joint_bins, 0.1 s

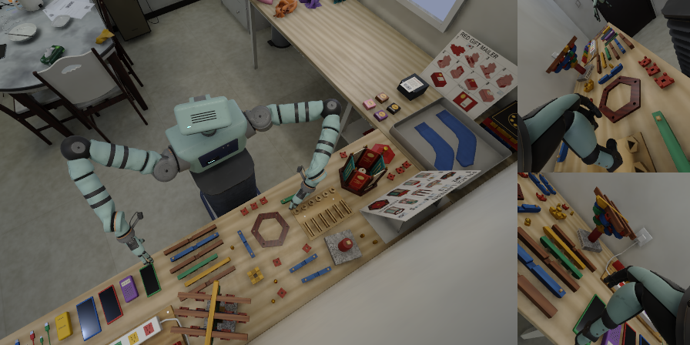R joints 48 147 -74 137 -63 13 171, 315 -460 954, 0 0 -100, 100 0 0, 81, tips 13 -10 103, 18 89 104, 3 90 105. L joints 81 86 -80 121 118 -44 -15, 446 205 895, 0 0 -100, -35 94 0, 27, tips 13 -12 90, 13 -66 91, 5 -36 63. Torso joints 194. Base. Camera 737 -109 2052, -40 19 -90, 50 86 -4

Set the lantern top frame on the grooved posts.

128 128 128 128 128 128 128 255 128 128 128 128 128 128 128 128 128 126 112 128 121 126 126 123 84 128 128 128 128 128 128 128 128 128 128 128 128 128
